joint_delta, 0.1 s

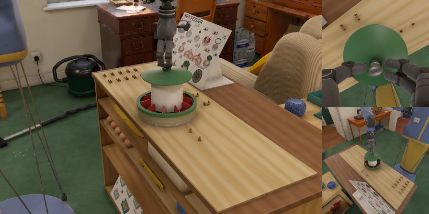R joints 114 45 -127 121 -66 5 -74, 642 -268 224, 0 0 -100, -56 -83 0, 38, tips 0 -31 159, 15 29 160, -15 30 160. Torso joints 783. Base. Camera 66 -1439 706, 38 81 -46, 90 -43 -1

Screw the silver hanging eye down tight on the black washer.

R509496487500510504259501t500500500i500500500m500500500 B500500500
